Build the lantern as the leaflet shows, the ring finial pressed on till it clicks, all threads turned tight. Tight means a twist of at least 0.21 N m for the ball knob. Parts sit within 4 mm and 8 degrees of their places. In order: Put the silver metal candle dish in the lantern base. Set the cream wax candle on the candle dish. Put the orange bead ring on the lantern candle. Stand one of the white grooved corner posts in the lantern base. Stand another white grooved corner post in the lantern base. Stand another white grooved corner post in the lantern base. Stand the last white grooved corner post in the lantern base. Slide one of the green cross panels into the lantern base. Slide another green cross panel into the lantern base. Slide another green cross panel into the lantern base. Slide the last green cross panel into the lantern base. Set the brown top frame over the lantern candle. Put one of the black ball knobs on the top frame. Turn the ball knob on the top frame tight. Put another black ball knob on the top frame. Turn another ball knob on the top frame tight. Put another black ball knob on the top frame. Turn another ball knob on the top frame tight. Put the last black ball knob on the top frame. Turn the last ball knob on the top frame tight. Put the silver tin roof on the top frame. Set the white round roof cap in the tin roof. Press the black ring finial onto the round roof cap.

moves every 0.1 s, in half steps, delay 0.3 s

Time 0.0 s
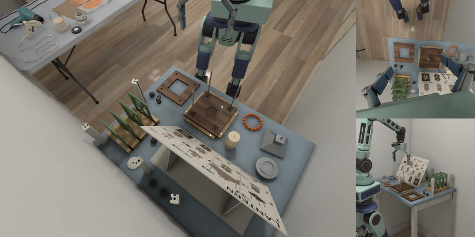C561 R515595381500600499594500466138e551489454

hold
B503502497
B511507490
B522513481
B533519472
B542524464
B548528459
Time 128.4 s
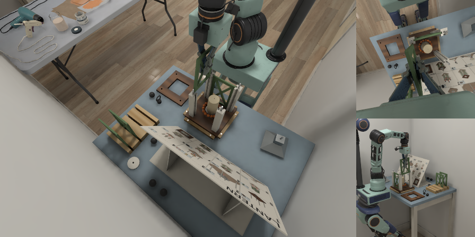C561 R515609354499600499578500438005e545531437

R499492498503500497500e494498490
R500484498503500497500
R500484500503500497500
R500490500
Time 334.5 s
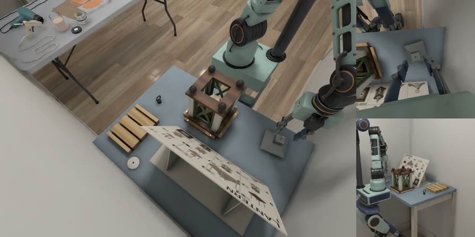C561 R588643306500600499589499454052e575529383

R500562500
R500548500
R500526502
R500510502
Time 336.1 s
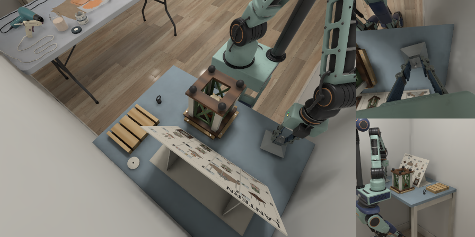C561 R588657306500600499589499453031e578532375

Re475498494
Re469498493
Re467500492
Re467500492
Re469500493
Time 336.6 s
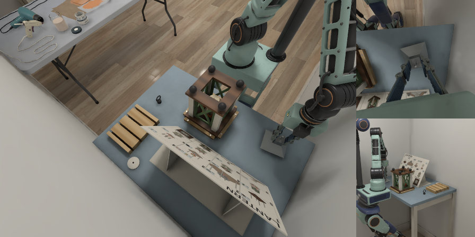C561 R588657306500600499589499453031e574532374

Re469502491
Re467504490
R500500498e467504490
R500500498500500502500e467504490
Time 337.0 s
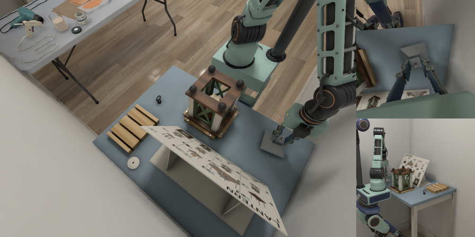C561 R588657306500600499589499453031e567532372

Re465506490
Re463506491
Re461508489
Re460510489
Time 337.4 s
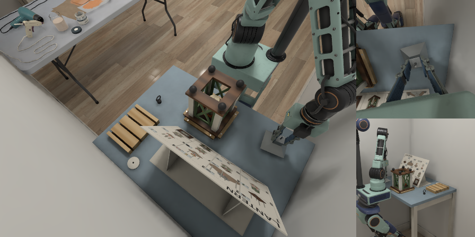C561 R588657306499600499589500453031e560533370

R500500500e456512486
Re454514485
Re452518485
Re450522484
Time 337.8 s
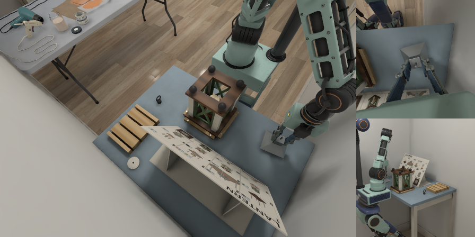C561 R588657306500600499588500453031e551535368

Re449524482
R499492498e461516491
R498478500e482500506
R495456505e496484528
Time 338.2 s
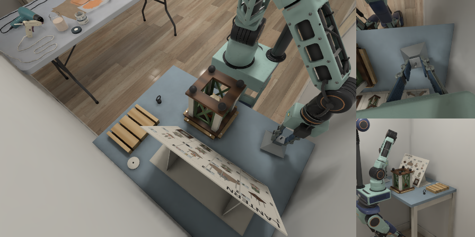C561 R588657306500600499588500453031e540540364

R488434509e501474549
R474418516500502500500e501466568
R462408524500504500500e504462581
R454404528502506500500e501468584
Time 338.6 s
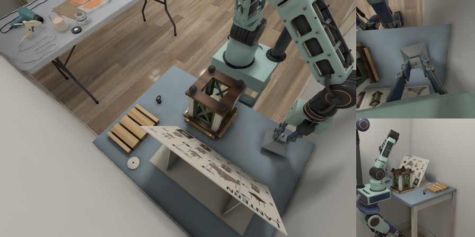C561 R586648307500600499588499453031e538538370

R452404530e504474581
R450406529502504500500e508478580
R452408532502506500500e496488569
R452408532504506501500e475500554
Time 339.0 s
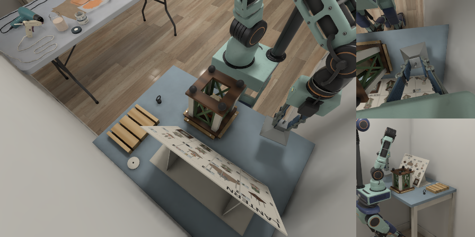C561 R577627313501600498587499451031e539530389

R450406531504504501500e461508544
R443412534502506500500
R435426540502506500500
R424446546502508500500
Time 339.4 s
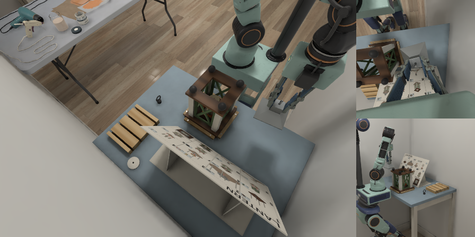C561 R566607319500600498585499447031e534529402

R416468550502508500500
R409486555502508500500e461524563
R404498558502510500500e466526568
R411512555501510502500
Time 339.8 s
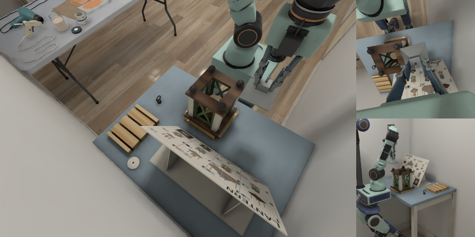C561 R550594329501600498582498443031e522534413

R419528549501508502500
R440542537502506500500
R464550522
R481546510
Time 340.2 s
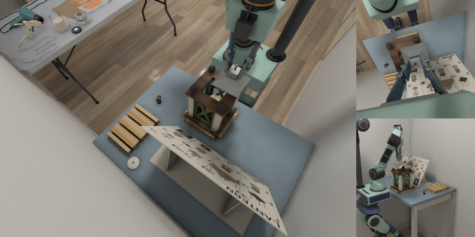C561 R531597341500600498578499437031e514541428

R493534503
R500520502
hold
R500500500
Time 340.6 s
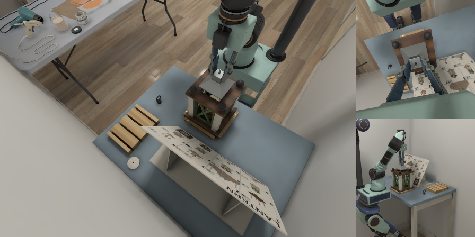C561 R526607344500600499577499436031e511544431

hold
hold
hold
hold
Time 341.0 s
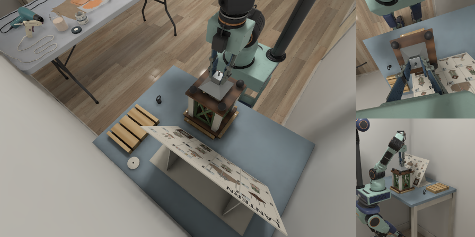C561 R526608344500600499577499436031e511544432

R502504500
R502508500500502498500
R500508500
R500506500500500498500
R500506500
R500506500
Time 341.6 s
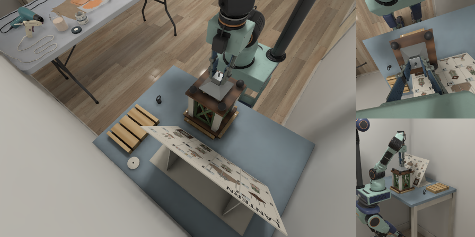C561 R526609345501600499577499436031e511544432

R500506500
R500508500
R500508502
R500506502
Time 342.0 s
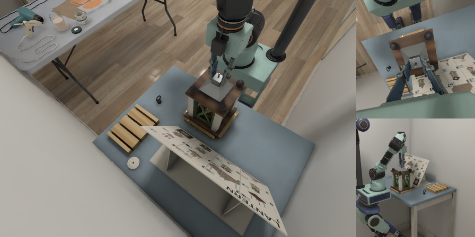C561 R526610344501600499577499436031e511545432

R500504500
hold
hold
R500502500500500500515
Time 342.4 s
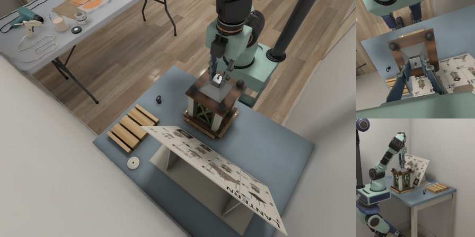C561 R526612345501600499577499436031e510545432

hold
hold
hold
hold
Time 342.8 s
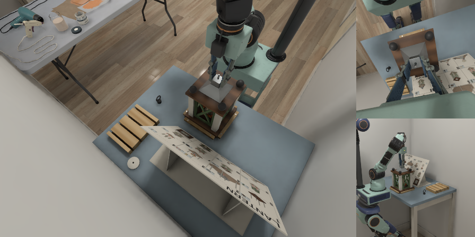C561 R526612345501600499577499436037e510545432

hold
R499490496
R496476491
R485464476500498500500
R471458458500494500526
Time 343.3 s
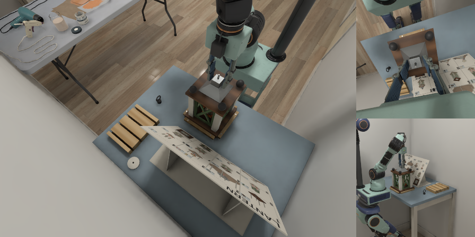C561 R526612345501600499577499436046e511545432

R454462434500492502500
R439468416497492503500e489494424
R431476410497490503500e480506419
R420484410495488503500e474516418
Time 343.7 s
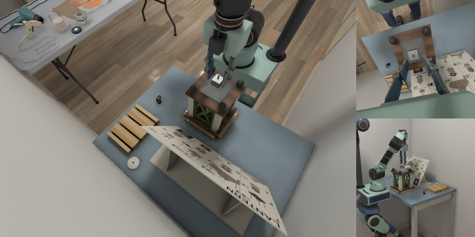C561 R521604338501600499579498438049e511542423

R413486414495488503500e471524421
R408486419495490503500e471530421
R402488426495490505500e473534424
R397488431495488505500e476538425
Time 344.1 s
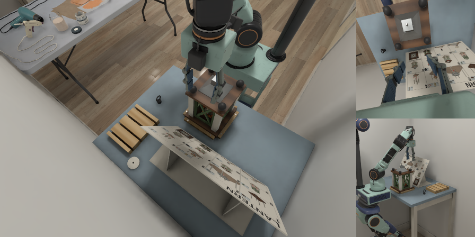C561 R505599318500600497583499445072e505545404

R393490438495488505500e483540424
R391496446495488505500e489544422
R392508454495490505500e491546422
R398524462495490503500
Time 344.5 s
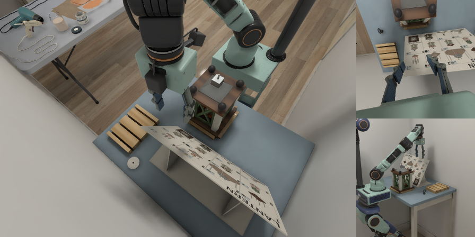C561 R484596303499600495588498452072e500554386

R410552471497492503500
R427578479499494506500
R445598487497496505500
R461612493497496503500e454540528
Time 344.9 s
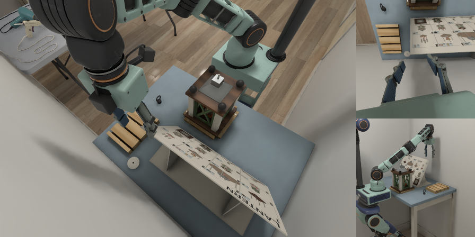C561 R464597294499600492591498459072e499562373

R466620494e456548529
R470620495498498501500e460548523
R470618497
R472614498498498500500
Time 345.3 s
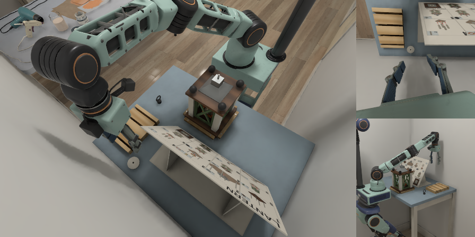C561 R450621291497600491593500463072e491574373

R478604497
R484588496500498502500e482542506
R490560498
R494536499
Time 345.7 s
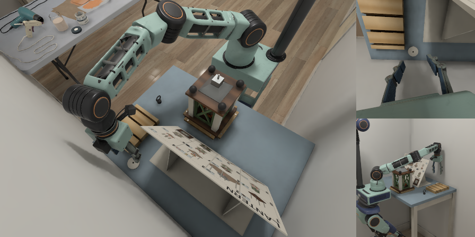C561 R444647290497600491593499464072e485585375

R498514501
R500504502
hold
hold
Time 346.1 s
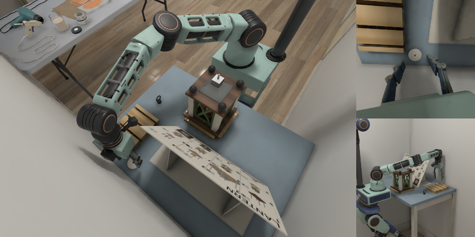C561 R442659290496599491593500464072e483589376

hold
R500512500
R500526500
R500540500
R500544500
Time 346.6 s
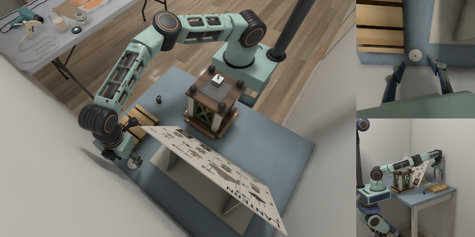C561 R442659290496599490593500464072e483589376

R500534500
R500518500498500500500
hold
R500502500
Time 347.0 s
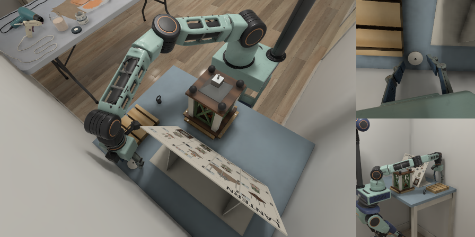C561 R442667290496599491593500464072e482592376

hold
R500500498500500500466
hold
R500500500
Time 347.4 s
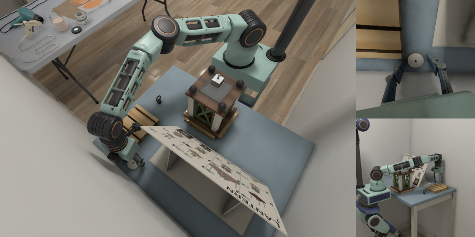C561 R442669290496599490593500464072e482593377

hold
hold
hold
hold
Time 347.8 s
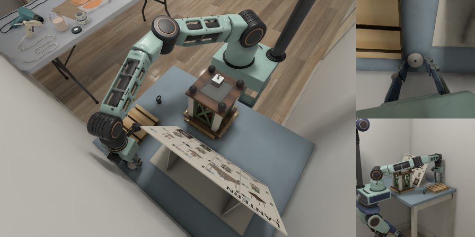C561 R442669290496599490593500464049e482593377

hold
R500488500
R500470500
R502444500e506482499
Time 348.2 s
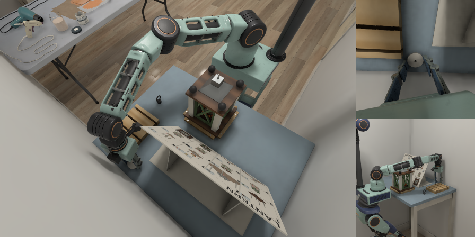C561 R442669290496599490593500464048e482593377

R505420503e509470498
R507400506e515458497
R509386506e520450492
R513384507e523452489
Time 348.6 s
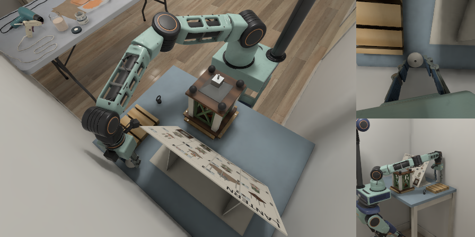C561 R443658290496599490593500464048e483588377

R515384508e526454486
R512384509500502498500e529456480
R514384509e535458475
R518388510502502500500e537462472
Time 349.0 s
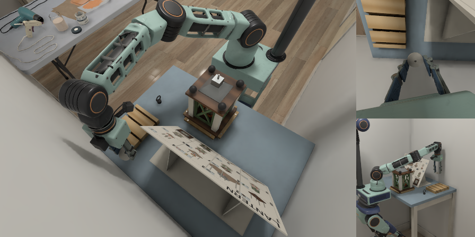C561 R445632292496599489593500464048e488578376

R524390514502502500500
R536406523500504500500
R550424534500504500500
R567450546500506500500
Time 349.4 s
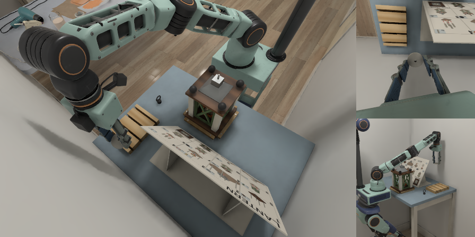C561 R449607294497599490593499463048e496569370

R583474556500508498500e498450604
R594492563500508498500e503454610
R600500566500508498500e515456604
R602502567501510496500e525458596
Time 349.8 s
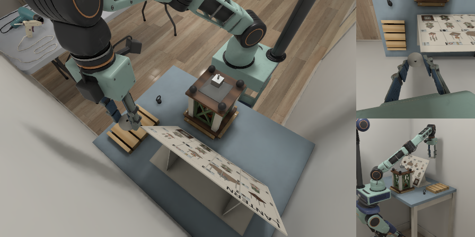C561 R463595303495599489591500459048e498557387

R598502566501510496500e531464585
R600504566501508496500e539466581
R600504566501508496500e540472577
R598502566501508496500e539478573
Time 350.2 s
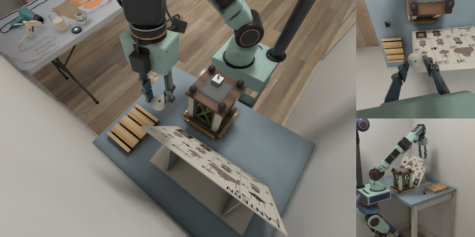C561 R485595318494599490588500452048e503547409

R600502566501510496500e536486568
R598504564501510496500e529494562
R591508560500508498500e522500554
R577514551502506499500
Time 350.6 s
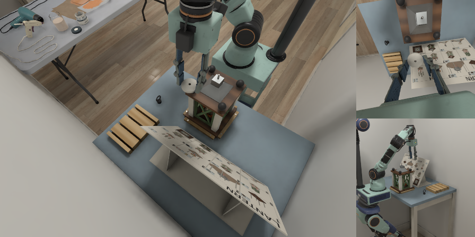C561 R507595332494599489585499447048e512542426

R558518540503504497500
R534518522501504496500
R516516510
R505510503
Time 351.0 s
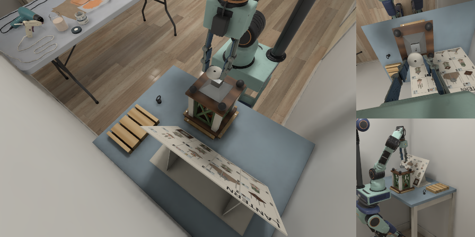C561 R524598343494599490582500443048e516542436

hold
R500500500
hold
hold
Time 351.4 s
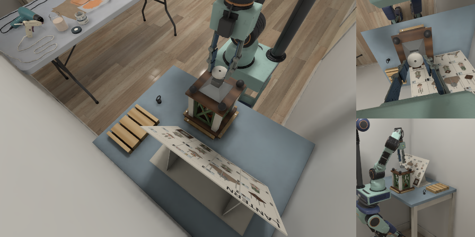C561 R526600344495599490581499442048e516543437

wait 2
R500504500
R500508502
R500508502
R500506500500500498500
R500506500
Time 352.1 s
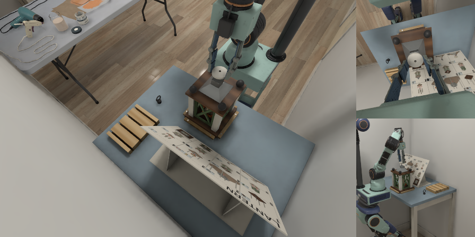C561 R526601344495599490581498442048e516543437

R500508500
R500506500
R500504500
hold
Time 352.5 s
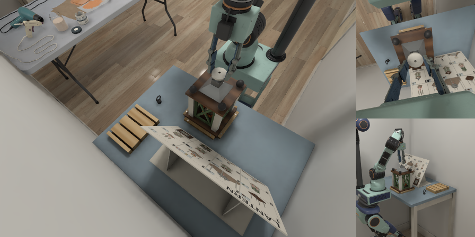C561 R526602345496599490581498442048e516543437

R500502500
hold
hold
R500504500
R500510500
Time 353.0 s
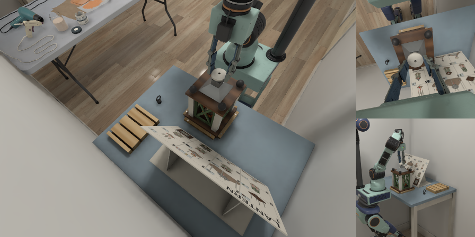C561 R526603345496599490581498442048e515543437

R500514500
R500516500
R500514500
R500510500
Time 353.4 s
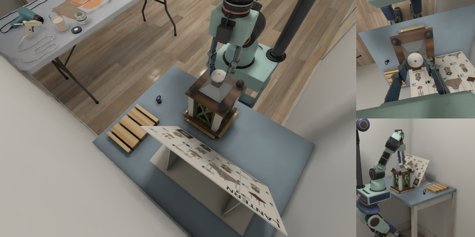C561 R526605344496599490581498442048e515543438

hold
hold
R500502500500500500516
hold
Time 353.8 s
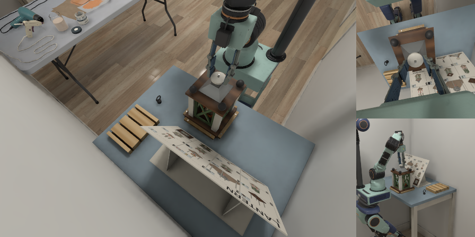C561 R526607344495599490581498442048e515544438

hold
hold
hold
hold
hold
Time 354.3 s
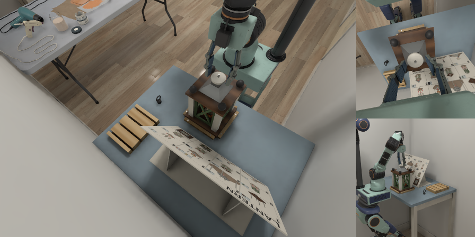C561 R526607344495599490581498442064e515544438

hold
R500486500
R498472501
R485456505502500500500
R465448510502500500460
R440456519502500499460
R416474528505502497460
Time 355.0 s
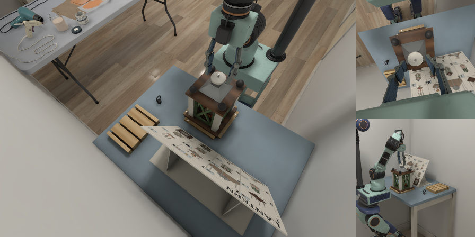C561 R525603345495599490581498442064e515543438

R400502532505504497467
R396528533504504499500
R398550534504502499500
R404564531504502499500
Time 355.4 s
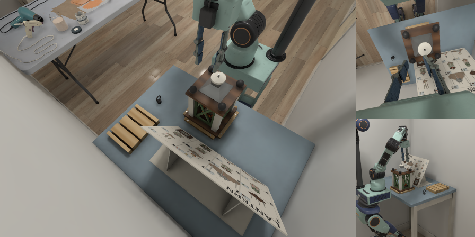C561 R510595349497600493581498441036e512547441

R416578528504502499500e467538517
R424590526e465542517
R433600521502502500500e470542516
R442604519502502500500e471542512
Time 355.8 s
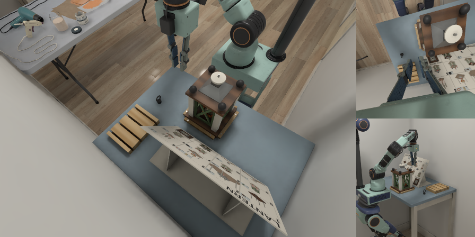C561 R489607357499600496579498439023e506554445

R445608516e469544509
R449608517502500500500e470546507
R458596513e474542506
R469582509e479536503
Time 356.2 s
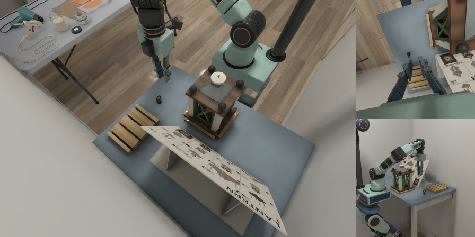C561 R474629362501600498579498438023e498564447

R485560505500502502500e487524503
R493538503e493514503
R498516500e498506501
hold
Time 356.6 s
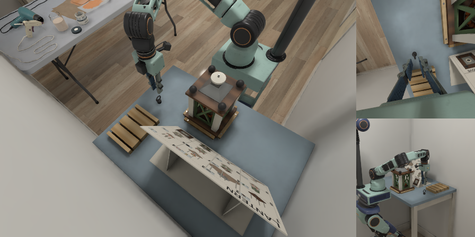C561 R466649364501600499578498438023e493572448

hold
hold
hold
R500514500
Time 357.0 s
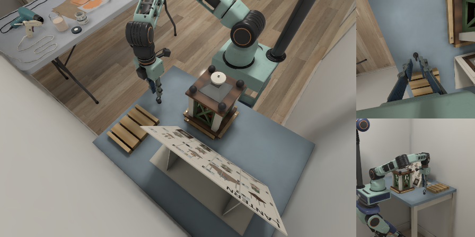C561 R466652364501600499578499437023e493573448

R500530500
R500544500
R502550500e486522497
R500538500e488520499
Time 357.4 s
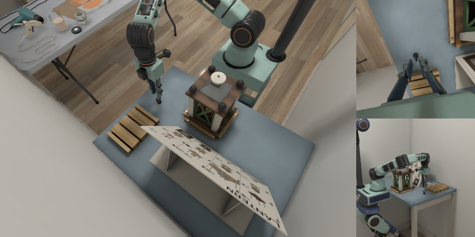C561 R466654364501600499578499437023e493573448

R500522500e494512501
hold
hold
R500500500500500500478
